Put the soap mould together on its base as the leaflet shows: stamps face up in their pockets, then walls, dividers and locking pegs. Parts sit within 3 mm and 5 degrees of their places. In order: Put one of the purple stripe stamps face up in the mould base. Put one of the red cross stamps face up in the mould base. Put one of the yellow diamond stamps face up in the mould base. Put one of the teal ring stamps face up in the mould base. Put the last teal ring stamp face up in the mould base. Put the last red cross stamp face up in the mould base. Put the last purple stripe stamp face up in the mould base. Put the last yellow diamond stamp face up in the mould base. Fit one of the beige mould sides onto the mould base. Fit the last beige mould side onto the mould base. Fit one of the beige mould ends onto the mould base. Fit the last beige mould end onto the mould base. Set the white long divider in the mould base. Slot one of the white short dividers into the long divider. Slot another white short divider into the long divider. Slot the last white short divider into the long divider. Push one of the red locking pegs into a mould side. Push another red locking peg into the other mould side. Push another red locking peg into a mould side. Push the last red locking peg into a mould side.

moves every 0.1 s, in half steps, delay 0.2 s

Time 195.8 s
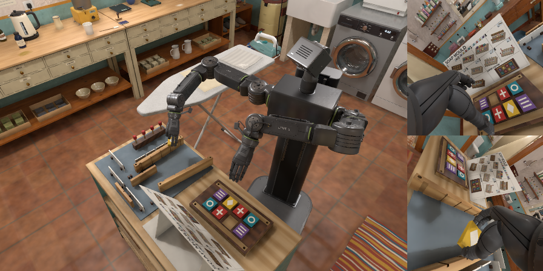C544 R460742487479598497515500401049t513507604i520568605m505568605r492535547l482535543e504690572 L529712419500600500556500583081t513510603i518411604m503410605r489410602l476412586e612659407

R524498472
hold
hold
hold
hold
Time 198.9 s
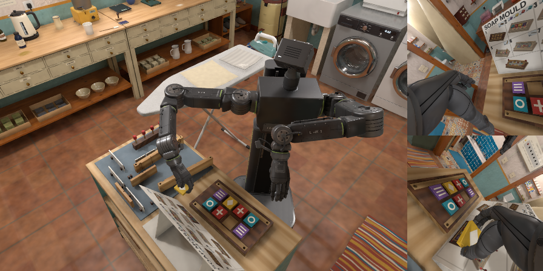C544 R475742420487598484578500438049t514507605i520568605m506568605r491536547l482535543e463693511 L559712397500600500510500600081t513510603i518411604m503410605r489410602l476412586e637659426

R609498449500422500500
R611498449500422500500
R611502451500422500500
R611508449500422500500
R607522451498420500500t500524496e545522367
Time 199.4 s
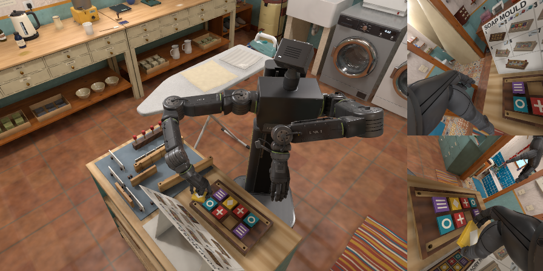C544 R495742409496598480599500484049t514507605i520568605m506568605r491536547l482535543e464698489 L559712397500600500510500600081t513510603i518411604m503410605r489410602l476412586e637659426

R603536451498420498500e553504370
R589556458500422500500e562494374
R574572465500424500500e567490385
R553580476498432502500e565490399
R535580486498440500500e562486414
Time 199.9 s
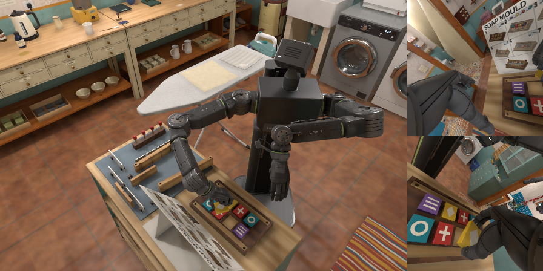C544 R515749399508598481593500538049t513507605i520568605m506568605r491536547l482535543e474700464 L559712397500600500510500600081t513510603i518411604m503410605r489410602l476412586e637659426

R518568493498454500500e550484439
R508552497498468502500e537492457
R502530500498482502500e524496472
R502514502
hold
